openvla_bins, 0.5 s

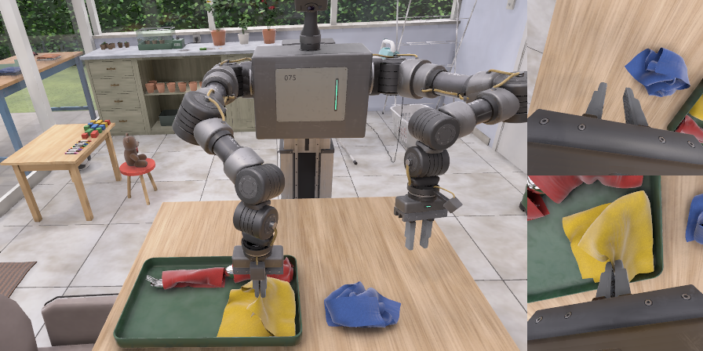R -8 273 883, 4 88 48, 100 -2 -6, 3. L 372 165 910, 3 95 32, -98 9 -18, 28. Base. Camera 756, -4 -88 -48

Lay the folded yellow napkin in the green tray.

106 141 136 128 128 128 8 128 128 128 128 128 128 65 128 128 128
